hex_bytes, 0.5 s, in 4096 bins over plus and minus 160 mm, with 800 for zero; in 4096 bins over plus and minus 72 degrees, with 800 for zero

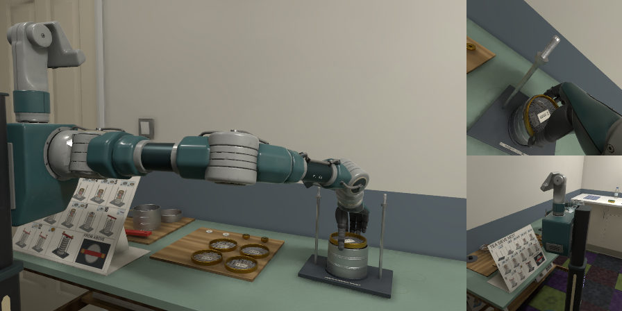R 314 308 868, 1 100 5, 48 -5 88, 91, tips 15 -7 124, 20 99 126, 4 99 126, -12 96 122, -28 96 106. Base. Camera 416, 0 10 100, 100 -2 0

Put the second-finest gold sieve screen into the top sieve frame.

80180371D80080080035A7F07F48048008008008097F380A800800800800800800800800800
